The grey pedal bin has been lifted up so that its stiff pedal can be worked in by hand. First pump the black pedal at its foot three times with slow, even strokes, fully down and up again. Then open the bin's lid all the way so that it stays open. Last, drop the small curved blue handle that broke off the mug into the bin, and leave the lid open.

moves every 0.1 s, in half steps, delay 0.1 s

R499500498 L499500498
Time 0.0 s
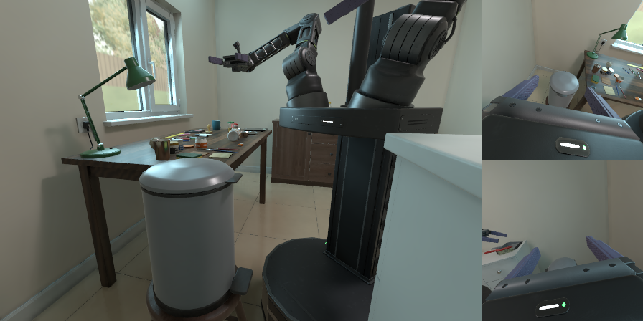C514 R480458492460507409409501540110e582414545 L540461367415550518522501598110e654404413

L496500499
L485496499499500503500
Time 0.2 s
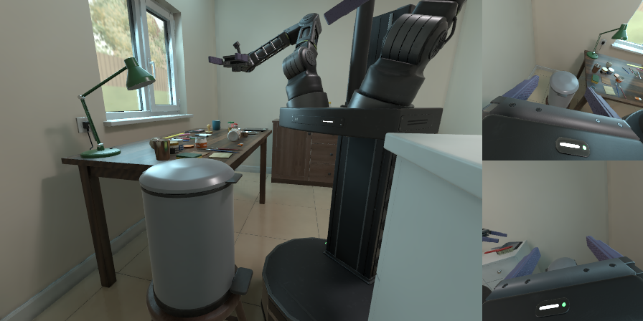C514 R480458492460507409409501540110e582414545 L540461367415550518522501598110e654404413

L466492499497500503500e488490483
L442490499496500506500e476480474
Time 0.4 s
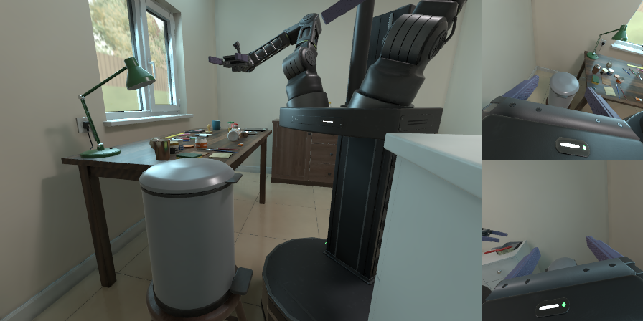C514 R480458492460507409409501540110e582414545 L537460367415549518522503598110e653403411

L421490504494498508500e468476462
L405492512492498507500e461474454
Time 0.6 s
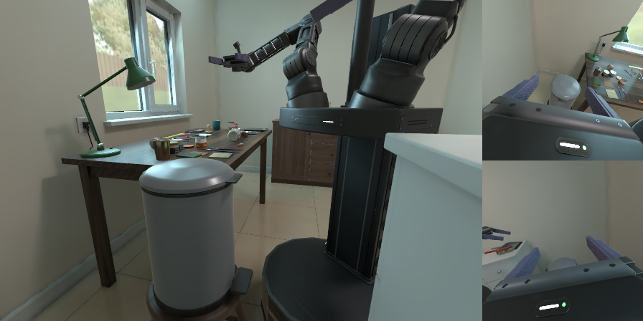C514 R480458492460507409409501540110e582414545 L531459367414548517522504598110e651401409

L395502519493496505500e450472447
L395520526496492501500e439472441
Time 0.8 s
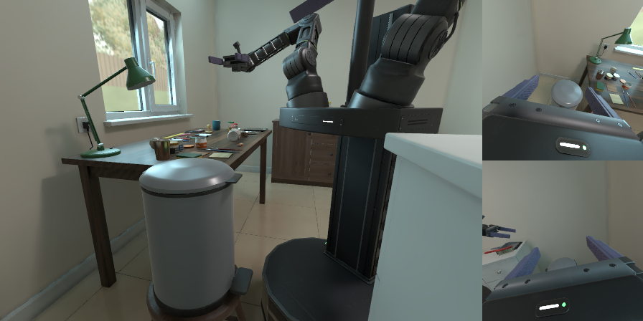C514 R480458492460507409409501540110e582414545 L520458369413546515521508597110e647398404

L404544529499490496500e430476439
L418568532500488487500e422480438
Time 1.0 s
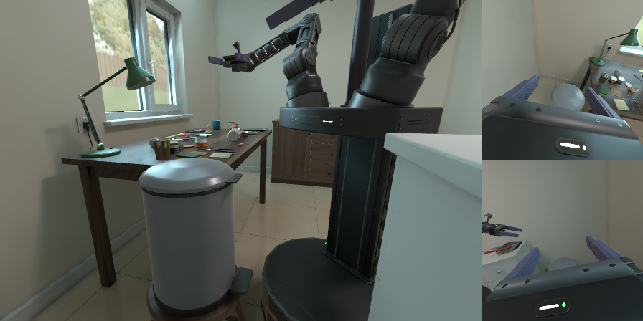C514 R480458492460507409409501541110e582414545 L506463374413548511517508598110e635394394

L437590539503488478500e414486441
L464612536504486469500
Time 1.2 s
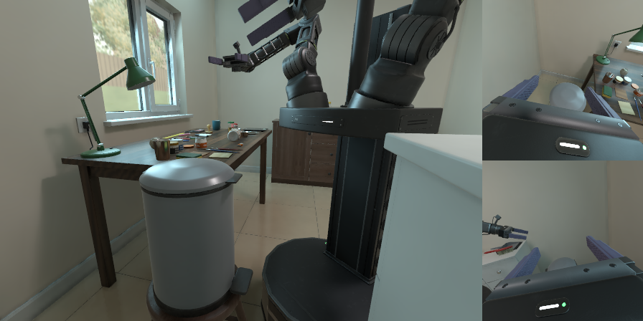C514 R480458492460507409409501541110e582414545 L500470377415553508514507599110e631393391

L493630523504484463500
L520636514503486459500
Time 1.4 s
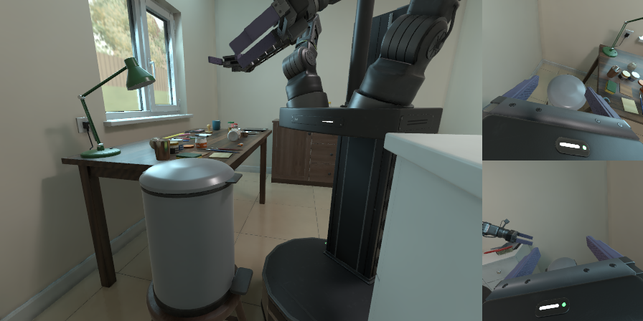C514 R480458492460507409409501541110e582414545 L497483381423563505510504599110e621392385

L534630514503488459500
L544614517503492459500
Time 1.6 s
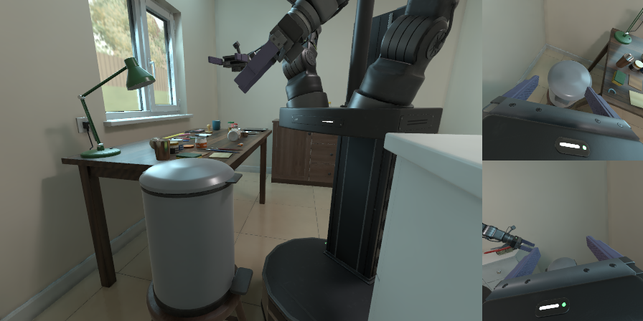C514 R480458492460507409409501541110e582414545 L499498382433574502505502600110e611392380

L547594520502496463500
L543572519503498472500
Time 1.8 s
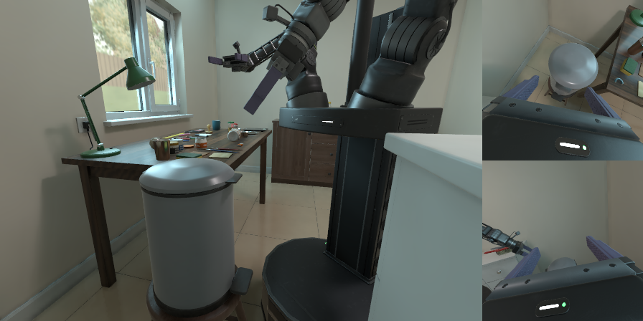C514 R480458492460507409409501541110e582414545 L504510384445583501502501600110e603394376

L532550514502498480500
L520526508501498489500
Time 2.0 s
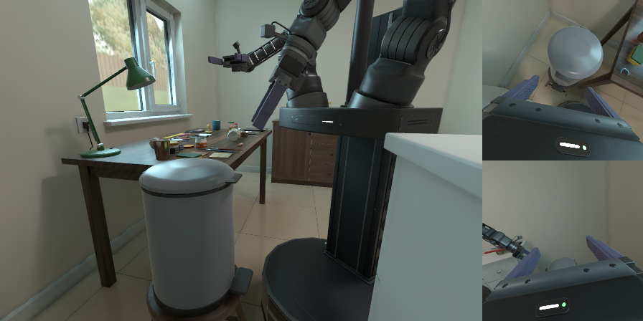C514 R480458492460507409409501540110e582414545 L508517386453588501502500600110e598395374

L508508504
hold
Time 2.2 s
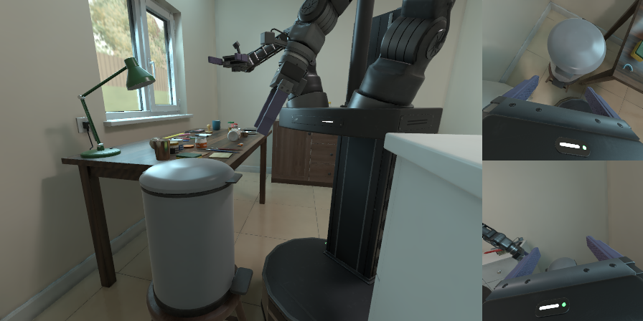C514 R480458492460507409409501540110e582414545 L510519386456590501501500600110e596396373

L502500499
hold
L501504497500500500488
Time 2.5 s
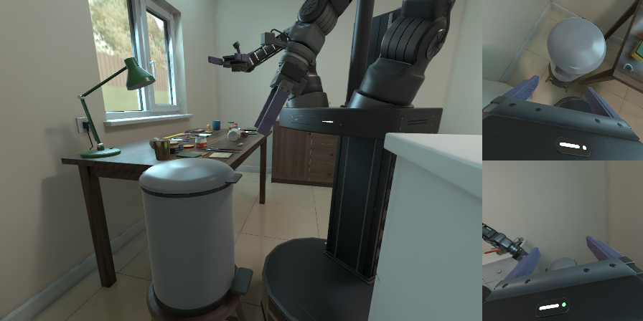C514 R480458492460507409409501540110e582414545 L510519386456590501501500600110e596396373

L501526497
L506546498501500502467
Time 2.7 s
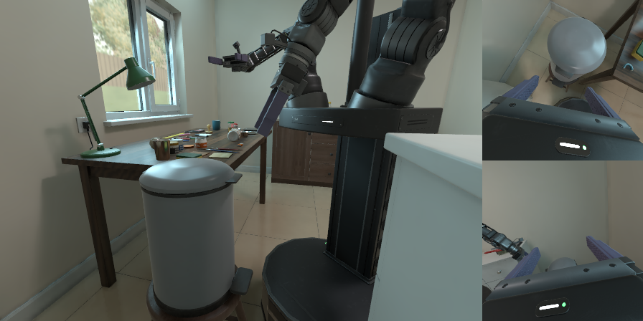C514 R480458492460507409409501540110e582414545 L510522386456590500501500600110e593396372

L508556499
R502498499 L508560499e460538452
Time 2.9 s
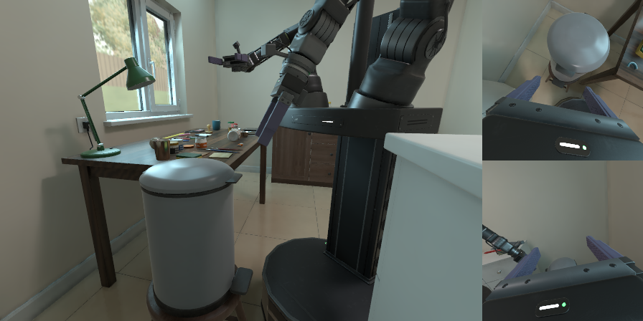C514 R480458492460507409409501540110e582414545 L511528386455590501501500600093e588399371

L508562499499500503500e463552437
L508570497499500504473
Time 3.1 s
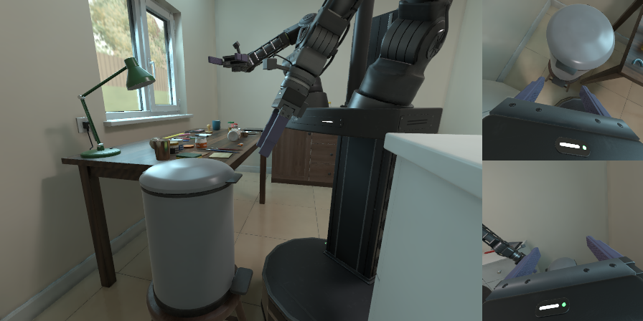C514 R480458492460507409409501540110e582414545 L512534386456590501501500600080e586401367

L508586499500500506500
L510598499500500506468
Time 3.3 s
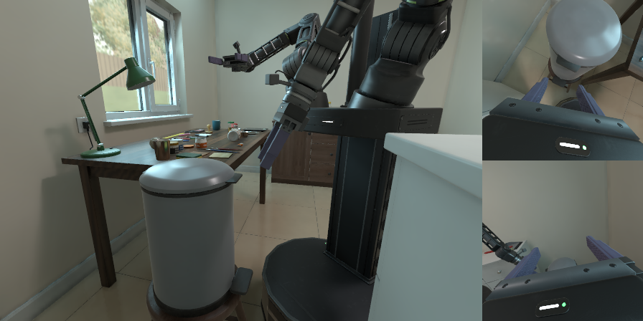C514 R480458492460507409409501540110e582414545 L513542386454589500501500600064e582408360

L510602499500500506500
L508604499500500506465
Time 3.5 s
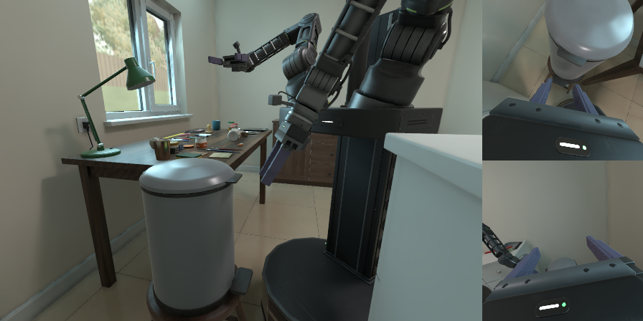C514 R480458492460507409409501540110e582414545 L514556386452588501501500600041e575427346

L506606500
L502604499499500504468
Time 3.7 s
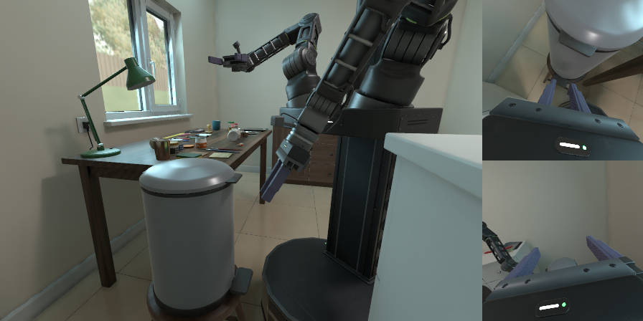C514 R480458492460507409409501540110e582414545 L514568386451587501501500600023e572441341

L495606498
L489606498
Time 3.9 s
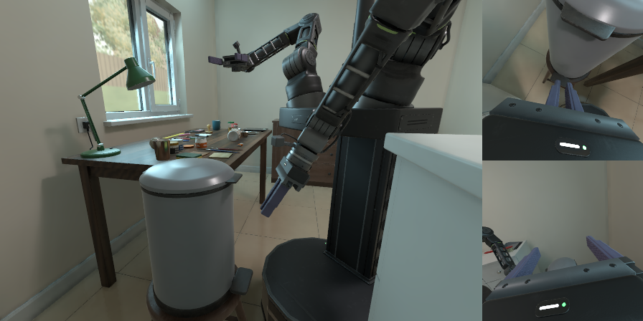C514 R480458492460507409409501540110e582414545 L514577386450586501501500600010e571448339

Re498500501 L482604498e474596509
L474600498499500498500e470588519
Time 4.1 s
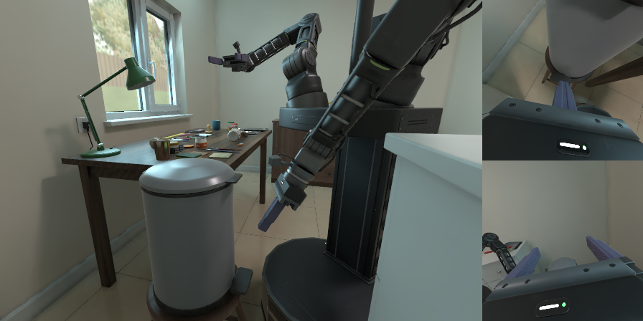C514 R480458492460507409409501540110e582414545 L512589386449586501501500600000e569461338

L466598501499500496500e469580526
L466590499501500496500e469572532
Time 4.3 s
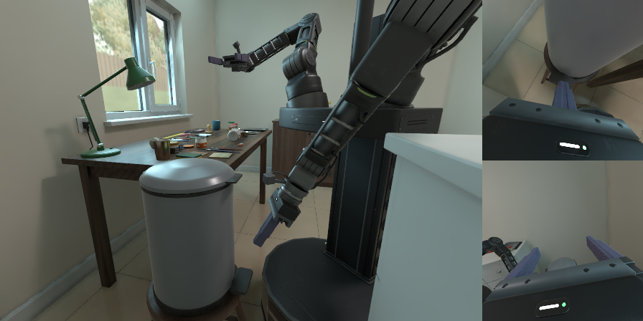C514 R480458492460507409409501540110e582414545 L509600386450587500501500600000e566470340

L468578498
L472564499499500498500
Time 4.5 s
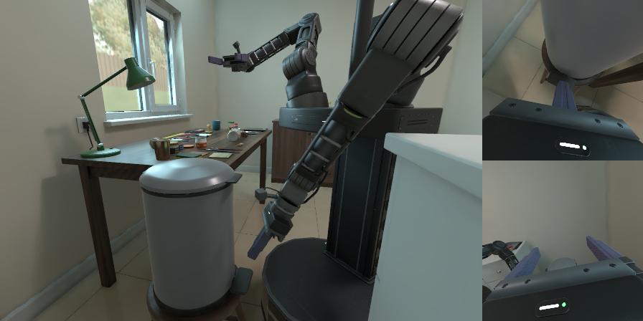C514 R480458492460507409409501540110e582414545 L505610386452587501501500600000e562479344

L478552499499500498500
L483540500499500498500
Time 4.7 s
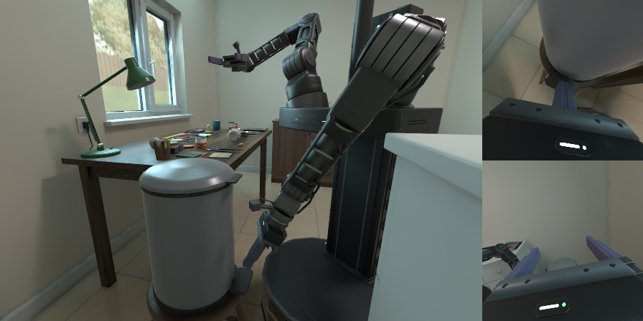C514 R480458492460507409409501540110e582414545 L501618386452588501501500600000e560487349

L487530500
L492520501
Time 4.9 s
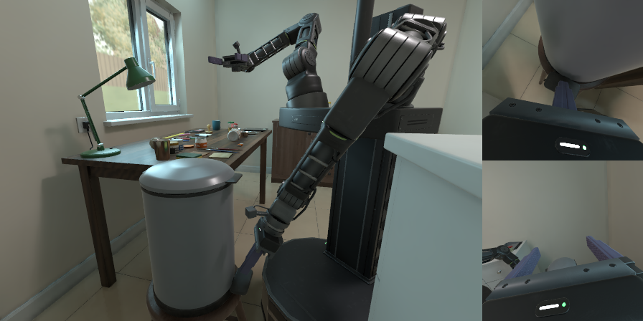C514 R480458492460507409409501540110e582414545 L500621386453588500501500600000e559489350

L497508499
hold
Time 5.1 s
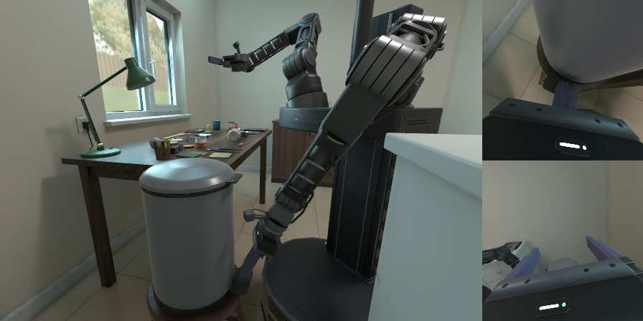C514 R480458492460507409409501540110e582414545 L499623386453588500501500600000e559491351

hold
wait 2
L500504500
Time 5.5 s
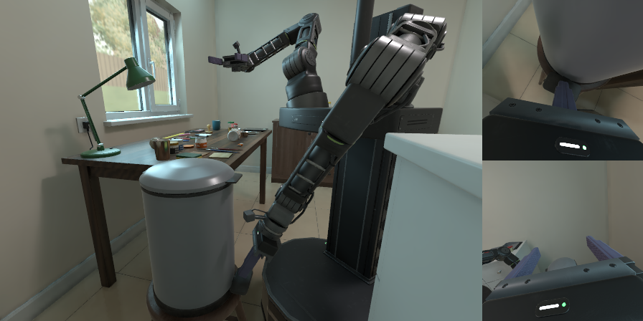C514 R480458492460507409409501540110e582414545 L499623386453588500501500600000e559491351

L500508500
L502512499
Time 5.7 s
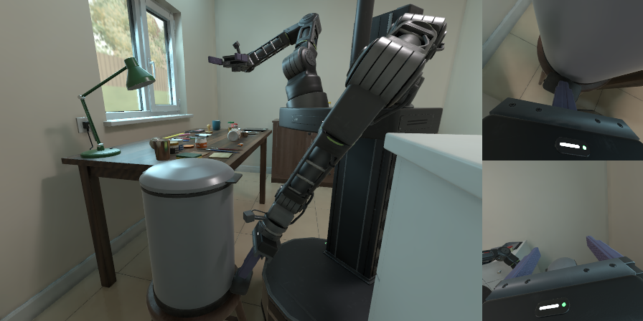C514 R480458492460507409409501540110e582414545 L499624386453588500501500600000e559491351

L502512499
L502512499
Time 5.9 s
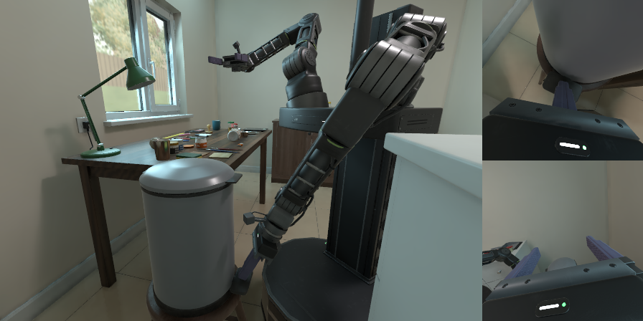C514 R480458492460507409409501540110e582414545 L499625386453588500501500600000e559493352

L500512500
L503518501
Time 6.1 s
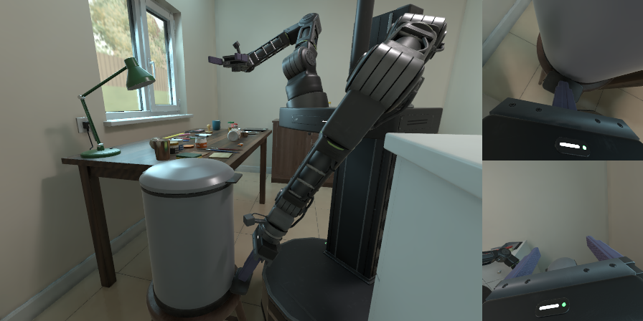C514 R480458492460507409409501540110e582414545 L499626386453588500501500600000e559494352

L503522501
L503524501
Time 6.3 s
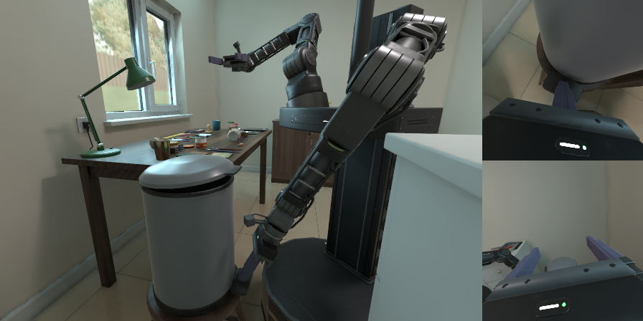C514 R480458492460507409409501540110e582414545 L499627386452588500501501600000e560494352

L501524502
L501524502
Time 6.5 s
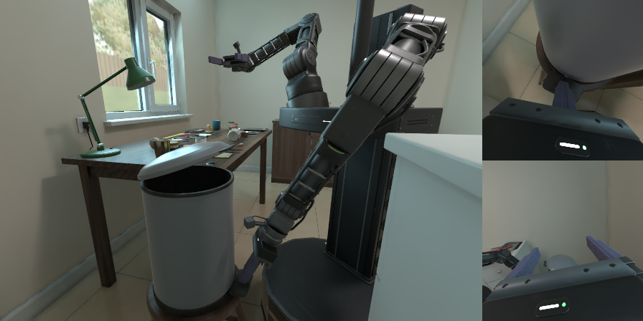C514 R480458492460507409409501540110e582414545 L499628386452588500501501600000e560496353

L501522502
L503520501
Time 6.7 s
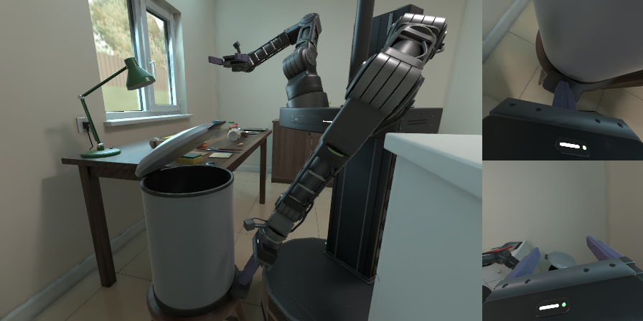C514 R480458492460507409409501540110e582414545 L499630386452588500501501600000e560498354

L503516501
L503514501
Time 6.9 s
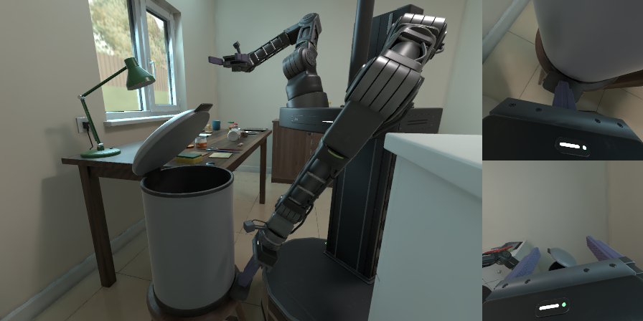C514 R480458492460507409409501540110e582414545 L499631386452588500501501600000e560498354

L503514501
L503512501
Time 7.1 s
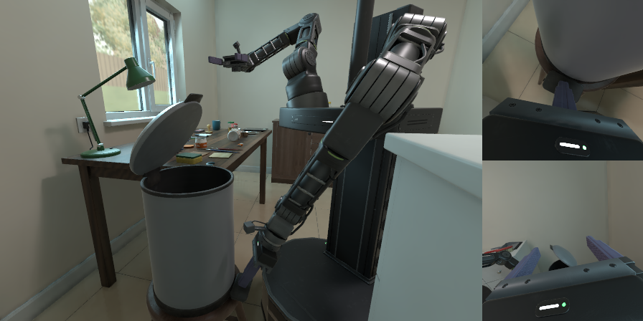C514 R480458492460507409409501540110e582414545 L499632386452588500501500600000e560499354

L503512501
L503512501
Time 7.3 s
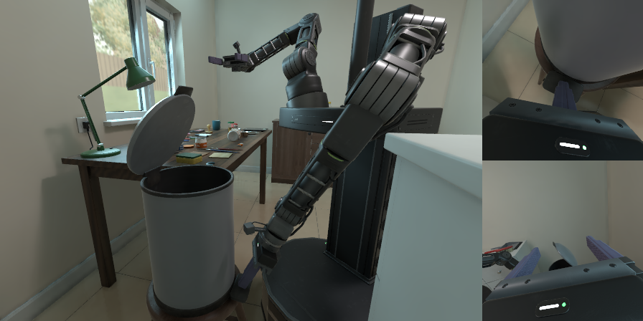C514 R480458492460507409409501540110e582414545 L499632386452588500501500600000e560499354

L503512501
L503510501
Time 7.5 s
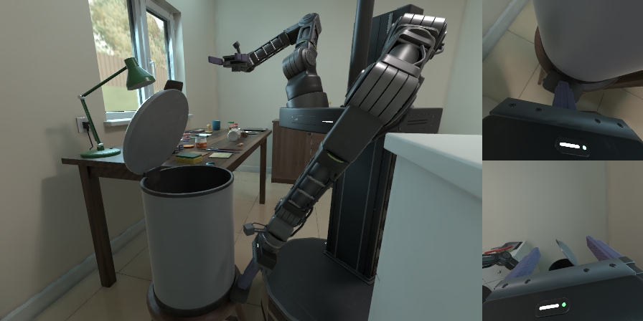C514 R480458492460507409409501540110e582414545 L499633386452588500501500600000e561500355

L503510501
L503512501
L503514501
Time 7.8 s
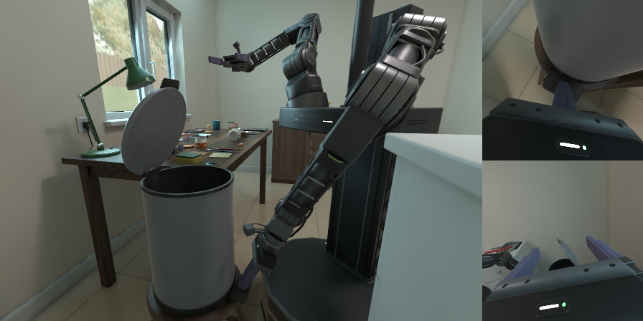C514 R480458492460507409409501540110e582414545 L499633386452588500501500600000e561500355

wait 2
L503512501
L503508501
L503502501
L503496501
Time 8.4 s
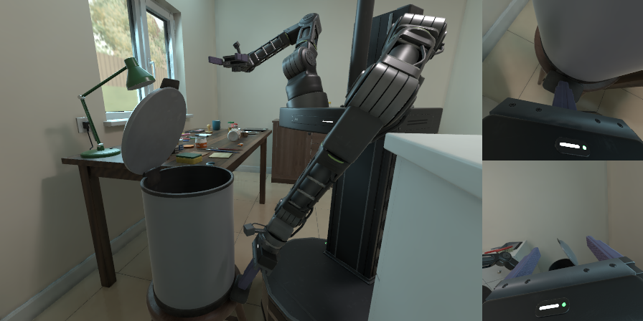C514 R480458492460507409409501540110e582414545 L499633386452588500501500600000e561500355

L503490501
L502486499
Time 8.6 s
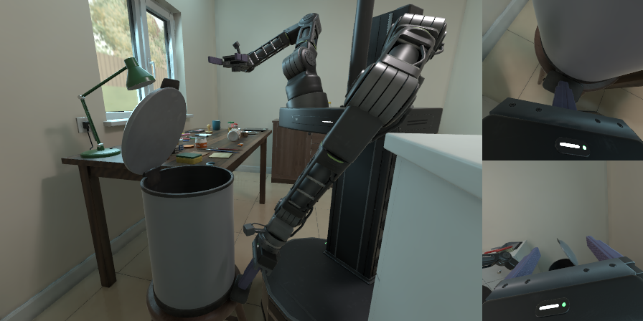C514 R480458492460507409409501540110e582414545 L499633386453588500501500600000e561500355

L500486500
L500488500
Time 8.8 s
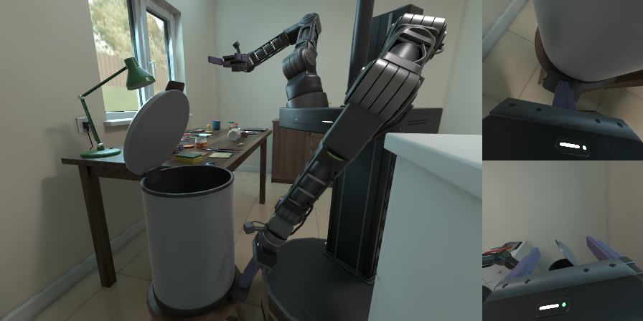C514 R480458492460507409409501540110e582414545 L499631386453588500501500600000e560499354

L500488500e491484499
L501486497e491484499
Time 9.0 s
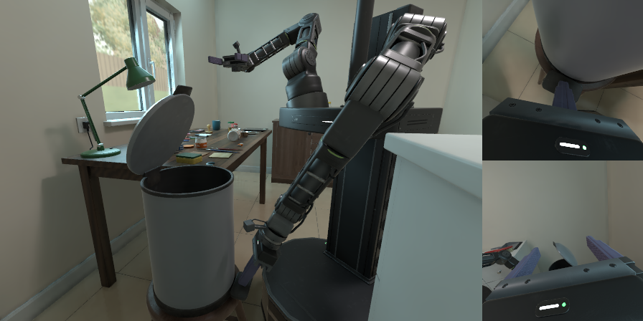C514 R480458492460507409409501540110e582414545 L499630386453588500501500600000e560497354

L500486500e495488498
L500488500e499490496
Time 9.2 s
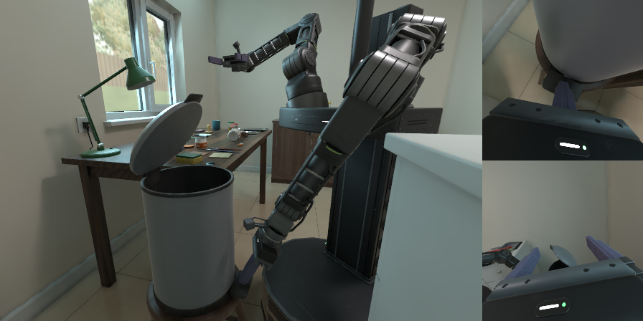C514 R480458492460507409409501540110e582414545 L499628386453588500501500600000e559495353

L500486500
L500486500
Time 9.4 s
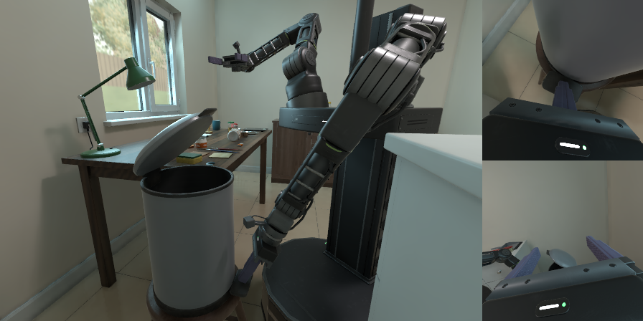C514 R480458492460507409409501540110e582414545 L499627386453588500501500600000e559494353

L500490500
L502492499
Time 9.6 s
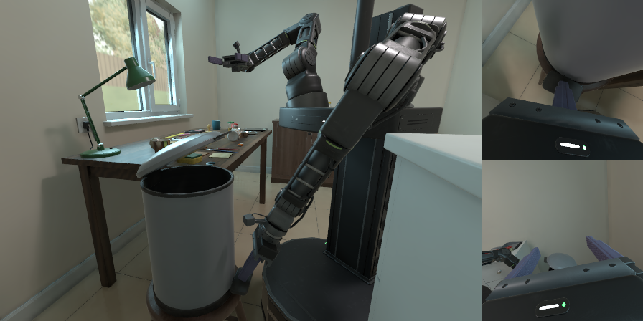C514 R480458492460507409409501540110e582414545 L499625386453588500501500600000e559493352

L502498499
L500506500
